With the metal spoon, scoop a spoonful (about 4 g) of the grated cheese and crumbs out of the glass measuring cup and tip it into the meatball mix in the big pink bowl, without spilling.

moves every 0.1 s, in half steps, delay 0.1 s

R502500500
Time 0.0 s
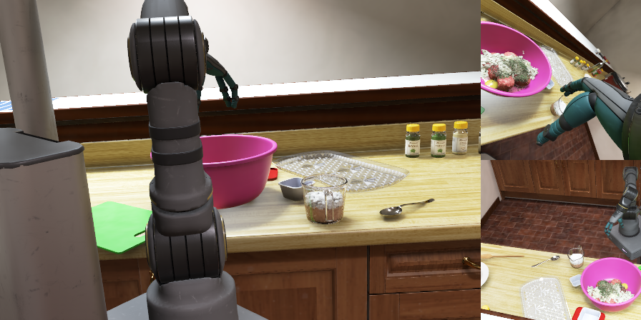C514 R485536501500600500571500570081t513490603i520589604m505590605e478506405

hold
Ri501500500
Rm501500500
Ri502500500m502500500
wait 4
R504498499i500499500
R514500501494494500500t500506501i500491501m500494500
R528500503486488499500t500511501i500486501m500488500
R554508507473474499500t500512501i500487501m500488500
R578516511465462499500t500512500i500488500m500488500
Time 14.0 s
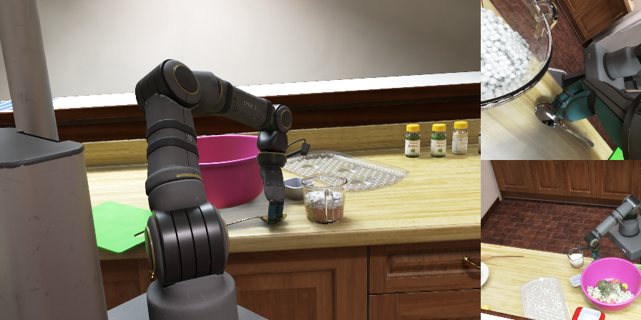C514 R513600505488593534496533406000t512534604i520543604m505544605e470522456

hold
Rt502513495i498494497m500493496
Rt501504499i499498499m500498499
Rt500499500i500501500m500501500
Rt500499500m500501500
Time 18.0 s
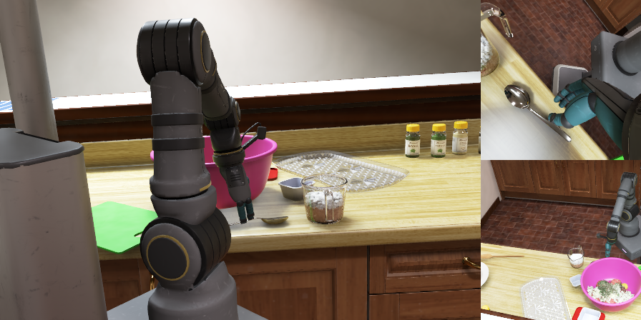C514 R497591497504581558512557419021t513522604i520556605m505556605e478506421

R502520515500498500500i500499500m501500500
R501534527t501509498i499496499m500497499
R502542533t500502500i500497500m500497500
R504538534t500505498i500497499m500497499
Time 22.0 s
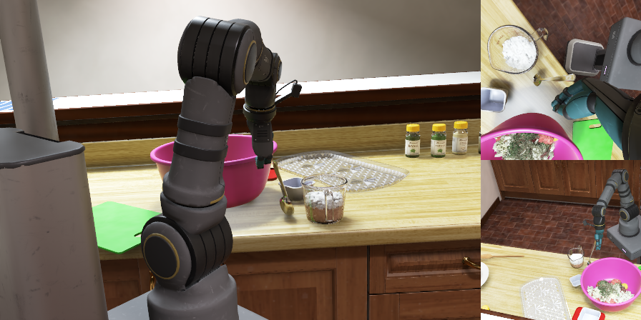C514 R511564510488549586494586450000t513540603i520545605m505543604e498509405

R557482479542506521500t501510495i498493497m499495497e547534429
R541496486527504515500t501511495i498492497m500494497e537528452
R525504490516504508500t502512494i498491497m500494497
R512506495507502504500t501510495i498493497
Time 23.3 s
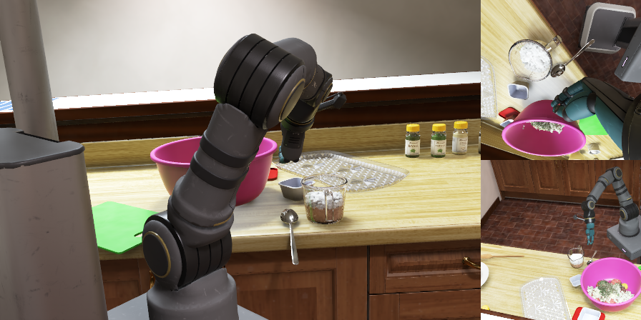C514 R522561506487524596481595474000t513538603i521545605m504544605e505515394

R509508482497478464500t500484501i500512500m500513500
R513510474493466453500m501509500
R514512470489456446500
R517516467483448446500t500499500m501501500e503504495
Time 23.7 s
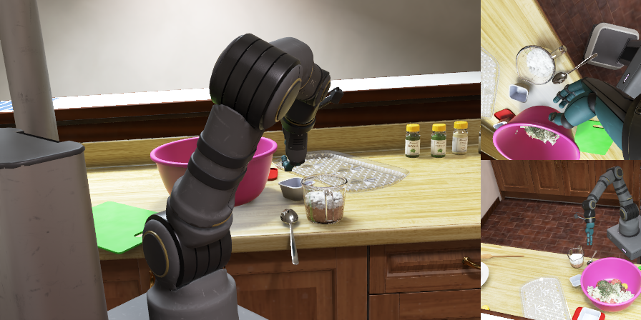C514 R523562502478530593506595471023t512521604i521557605m505558605e503514392

R518520463479442451500
R520520462476436463500
R522522460475430475500
R522524460478426488500e553526511
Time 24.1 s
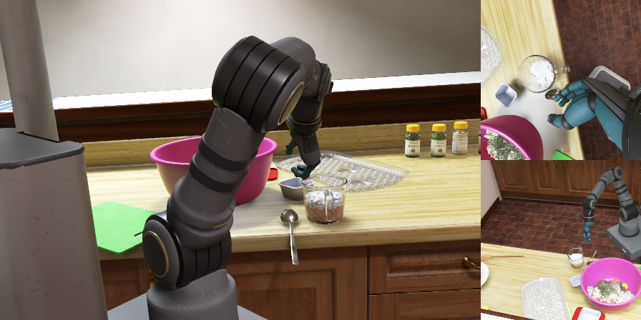C514 R525566495458550576544585469025t512521604i520558605m506558605e507516393

R523528458487424501500e569542505
R521532458499426512500e580560493
R521536456513428522500e581576483
R519538457526436527500e577590472
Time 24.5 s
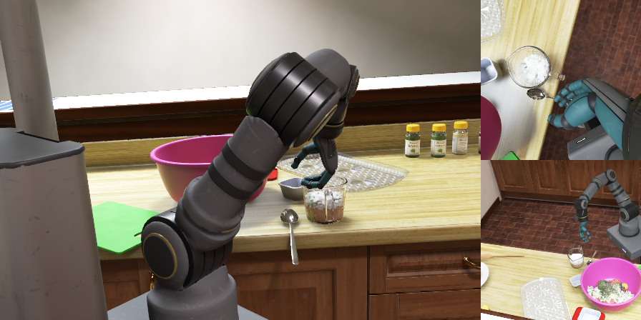C514 R528572487429553546554583487024t512521604i520558605m506558605e520525392

R517538459538442530500e567602463
R513546466543454527500e555604462
R509562471542466523500e539596467
R506582483531478516500e524566479
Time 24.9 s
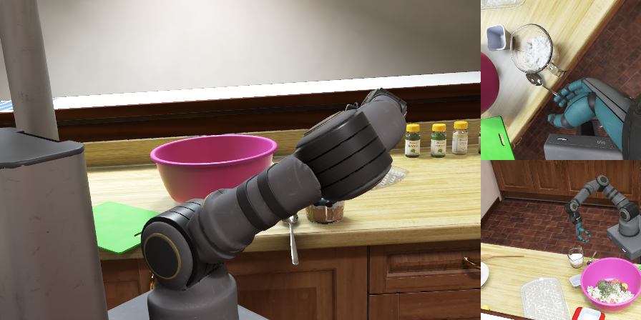C514 R530579479409530527537590523024t512521604i520558605m506558605e530543386

R502598492518488509500e516536496
R501600504509494504500e512514511
R497590514e514510520
R495572519e512502526
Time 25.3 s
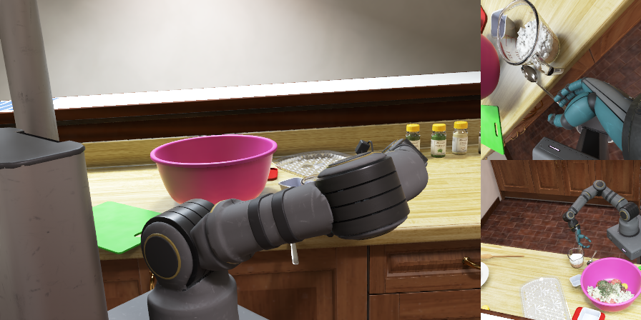C514 R530595478405521523529589536024t512521604i520558605m506558605e533548387

R495554521e512498528
R497536520e509498523
R498522516e507502514
R498512510e504504507
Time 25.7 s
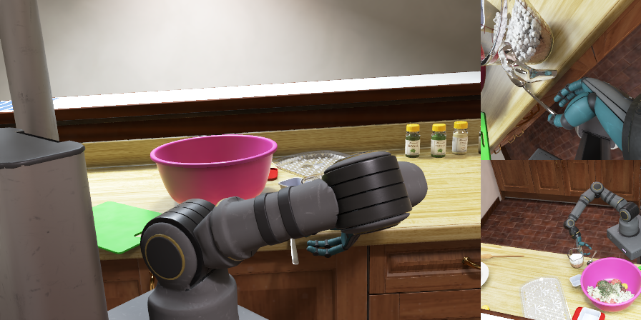C514 R530604482405521523529589536024t512521604i520558605m506558605e535549391

hold
hold
hold
hold
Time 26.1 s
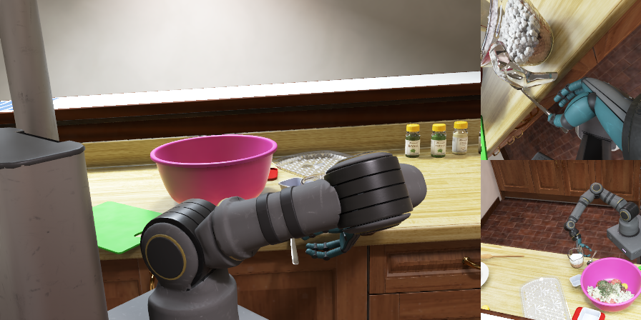C514 R529606482405522523529589536024t512521604i520558605m506558605e535549391

hold
hold
R500500502
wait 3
R495500505
R487500509
R478502513498498500500
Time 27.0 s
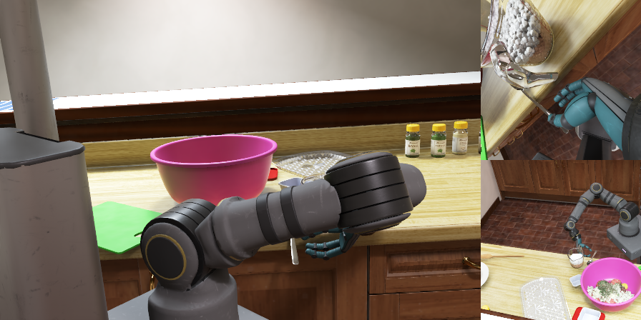C514 R529606483405522523529589536024t512521604i520558605m506558605e535549392

R474502514
R475504510
R480504507500498500500
R484504506
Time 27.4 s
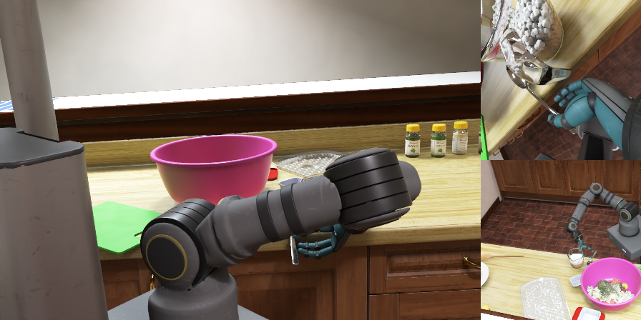C514 R524606485405522522529589536024t512521604i520558605m506558605e536548393

R488502505
R491500502
hold
hold
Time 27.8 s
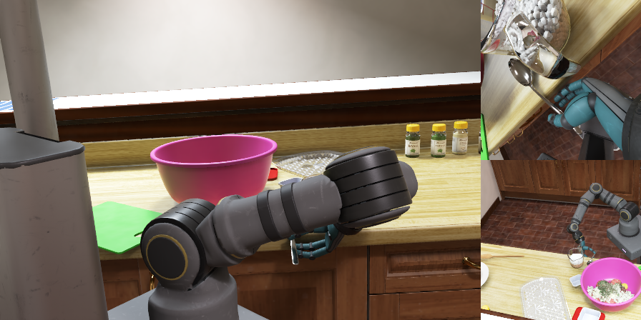C514 R522607486405522521529589536024t512521604i520558605m506558605e536548393

R502500500
hold
Rt500502500i500497500m500497500
Rt500504500i500495500m500495500
Rt500504500i500495500m500495500
Rt500504500i499494500m500495500
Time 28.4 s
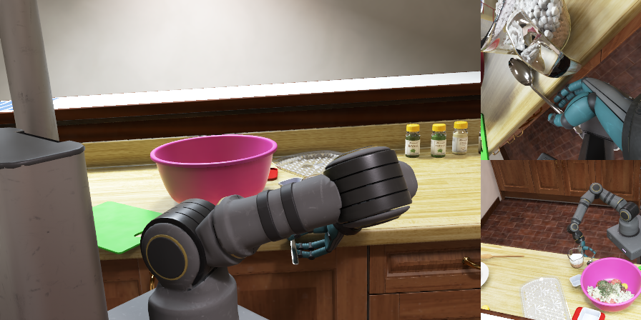C514 R522607486405522521529589536019t512523604i521555605m506555605e536548393

Rt500503500i499494500m500494500
Rt500503500i500494500m500494500
Rt500503501i500494500m500494500
Rt500504501i500494500m500494500
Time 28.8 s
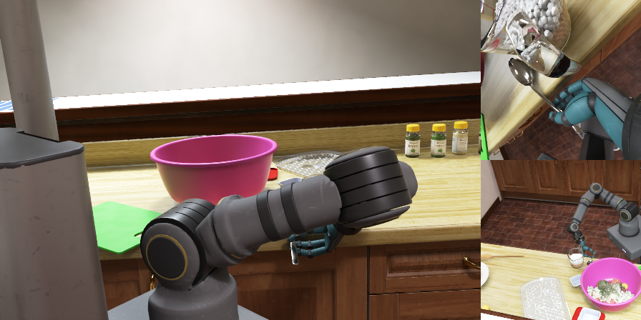C514 R522607486405522521529589536008t513527604i520548606m506548606e536548393

Rt500505500i500495500m500495500
Rt500507499i500496499
Rt500503499
Rt501511496i498494498m499495497
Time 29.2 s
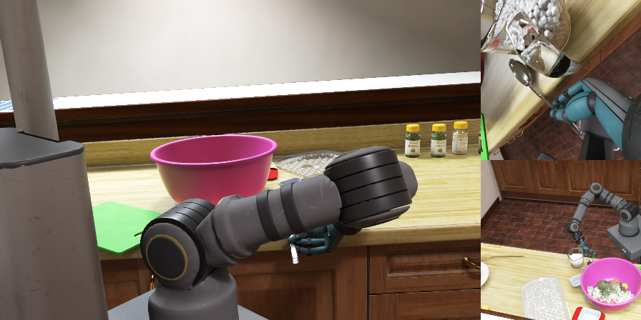C514 R522607486405522521529589536000t513531605i521543606m506543606e536548393

Rt502519492i497490496m499491494
Rt503525489i496487494m498488493
Rt503523489m498489493
Rt503524489
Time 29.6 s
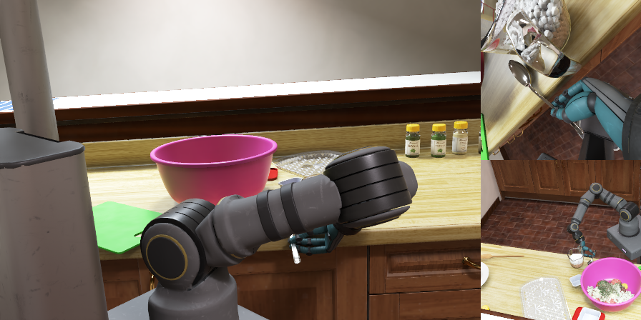C514 R522607486405522521529589536000t513532604i521542605m507542605e536548393

hold
Rm497489494
hold
hold
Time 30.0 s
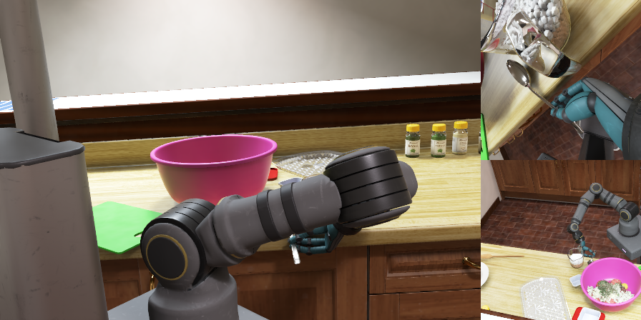C514 R522607486405522521529589536000t513532604i521542605m506542605e536548393

R498496500
R496492501
R492484500
R487474501
